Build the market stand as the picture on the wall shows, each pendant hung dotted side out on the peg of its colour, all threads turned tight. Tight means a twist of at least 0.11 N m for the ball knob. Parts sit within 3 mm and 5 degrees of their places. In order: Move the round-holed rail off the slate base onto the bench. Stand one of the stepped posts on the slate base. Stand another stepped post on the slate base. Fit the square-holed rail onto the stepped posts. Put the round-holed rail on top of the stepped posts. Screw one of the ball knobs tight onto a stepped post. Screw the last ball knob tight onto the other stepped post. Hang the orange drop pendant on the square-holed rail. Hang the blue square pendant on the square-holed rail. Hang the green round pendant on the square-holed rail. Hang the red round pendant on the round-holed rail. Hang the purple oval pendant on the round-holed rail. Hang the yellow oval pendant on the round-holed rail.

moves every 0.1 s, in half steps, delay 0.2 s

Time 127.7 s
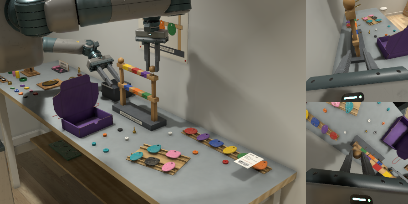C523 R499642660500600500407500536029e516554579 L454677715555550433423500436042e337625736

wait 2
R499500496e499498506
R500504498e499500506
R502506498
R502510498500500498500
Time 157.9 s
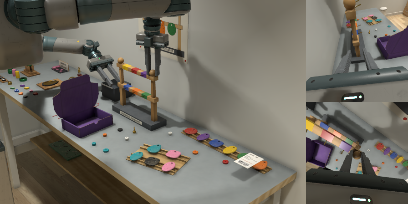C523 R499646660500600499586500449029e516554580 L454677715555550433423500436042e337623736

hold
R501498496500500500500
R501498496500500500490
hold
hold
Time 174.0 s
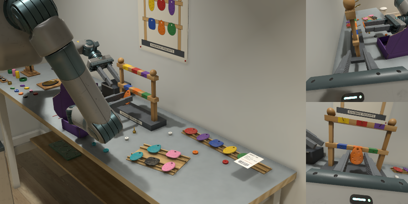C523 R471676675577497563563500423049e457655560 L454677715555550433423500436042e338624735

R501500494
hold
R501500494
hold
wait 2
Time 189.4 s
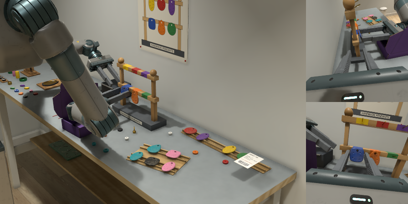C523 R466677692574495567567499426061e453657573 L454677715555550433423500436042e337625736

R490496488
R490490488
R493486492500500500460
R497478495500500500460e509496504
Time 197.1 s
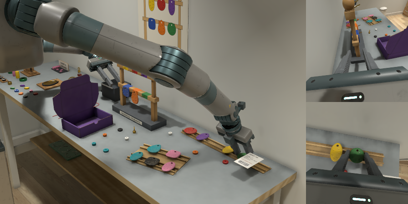C523 R585704584538587533566500425054e511590519 L455676715555550433423500436042e337625736

hold
hold
R496496501
hold
R494496501
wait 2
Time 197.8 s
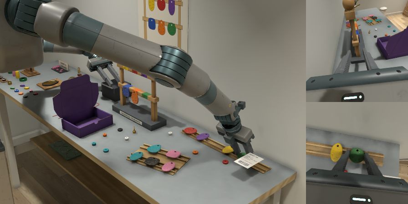C523 R585703584538587532566500425054e511590519 L455676715555550433423500436042e337625736

hold
R496494499
R494486499
R490474498
R482462498502500498500
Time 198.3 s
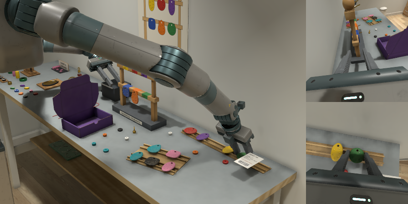C523 R585703584538587532566500425054e511590518 L455676715555550433423500436042e337625736

R462448504505500495500
R443440516510500490500
R426442531514500485500e463506424
R415450541516500481500e455530427
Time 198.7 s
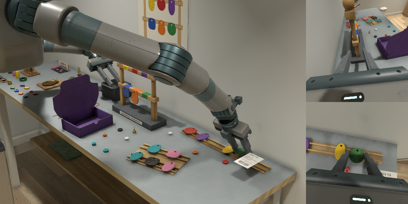C523 R582697584539586534566500424054e510587514 L455677715555550433423500436042e337625736

R409456552519500478500e451546436
R403460560522500474500e450556448
R395464567523500472500e449566460
R385468577525500469500
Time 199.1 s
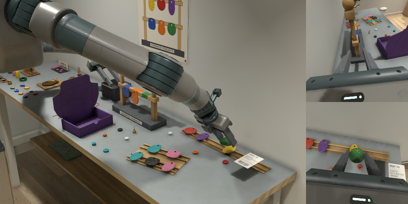C523 R567689591548578541565500424054e503589501 L454676715555550433423500436042e337625736

R375470583528500467500
R368470588530500466500
R363472591532500464500
R363474591532500464500
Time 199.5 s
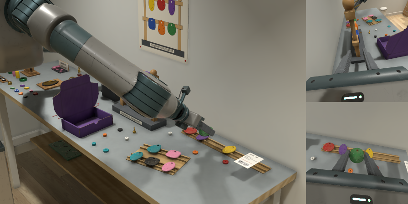C523 R548684604560562551565499424054e494601495 L454676715555550433423500436042e337625736

R361476590531500464500
R361476590531502464500
R359478590531502464500e418626566
R359480592531502464500
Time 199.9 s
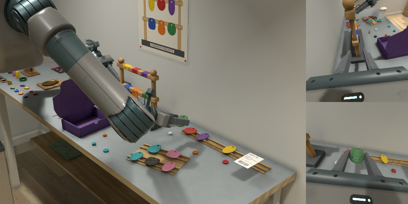C523 R525679619570538560565499424054e484621498 L454676715555550433423500436042e337625736

R361480592529500463500
R362478595529500463500
R366480595528500465500e412592603
R378484596528500467500e420578613
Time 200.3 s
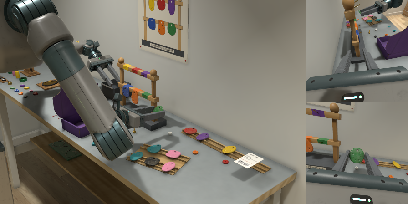C523 R502676634576512563564499423054e469641510 L454677715555550433423500436042e337625736

R399488597527500469500e433562616
R432494587522500474500
R463500576516498481500
R492504554
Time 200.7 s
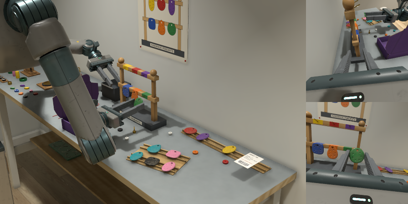C523 R482673651577487563563500423054e454656528 L454677715555550433423500436042e337625736

R510508537503498495500
R516508520
R514506511
hold
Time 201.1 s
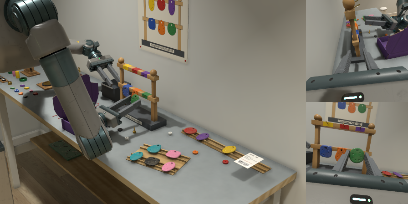C523 R480675660575478562564500423054e450660541 L454677715555550433423500436042e337625736

hold
R500498498
hold
hold
hold
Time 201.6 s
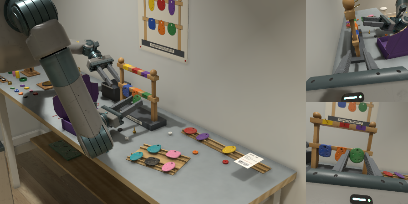C523 R482675662575479563564500423054e451660542 L454677715555550433423500436042e337625736

hold
R501498496
hold
R501500496
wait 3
R500498498
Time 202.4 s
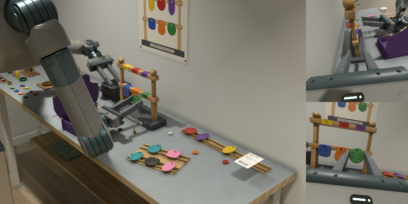C523 R482675661575479563564500423054e451659542 L454677715555550433423500436042e337625736

R502498500
R506498501502502502500
R507498504
R509500504
R511500506500500502500
R514502509
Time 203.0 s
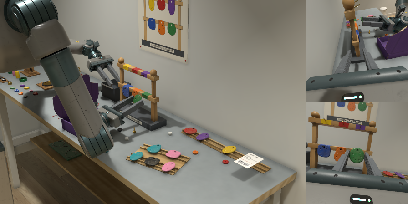C523 R483675662576479562563501423054e451660543 L454677715555550433423500436042e337625736

R518504512
R518504512
R516504512
R511502506
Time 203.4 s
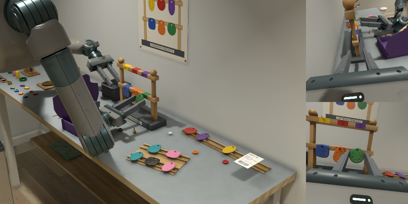C523 R485676664576480562563501423054e451659545 L454677715555550433423500436042e337625736

R507502504
hold
hold
hold
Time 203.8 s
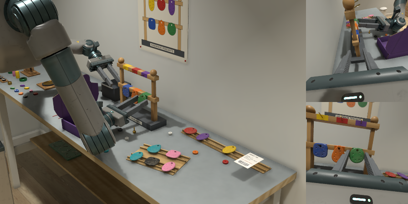C523 R487677666576480562563501423054e452659546 L454677715555550433423500436042e337625736

R498498498500500500510
R498498498500500500506
hold
hold
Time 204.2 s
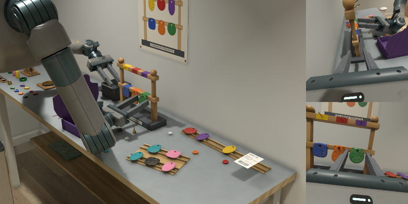C523 R488677666576480562563501423064e452659547 L454677715555550433423500436042e337625736

hold
R493496492
R490494490
R487490487
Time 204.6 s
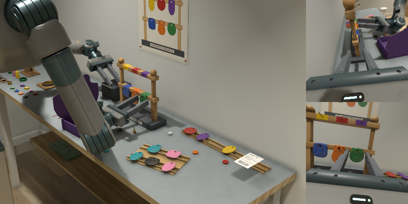C523 R488677666576480562563501423060e452659547 L454677715555550433423500436042e337625736

R488486489500500500460
R492480490500500500460
R497474495502500500468e511496496
R501474496
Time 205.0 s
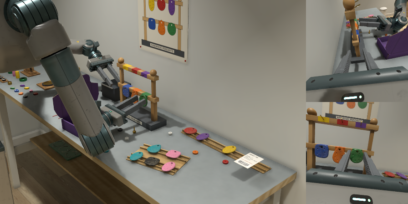C523 R486675664576480562563501423030e452659545 L454677715555550433423500436042e337625736

R504478501
R507486504
R509492506
R509498506
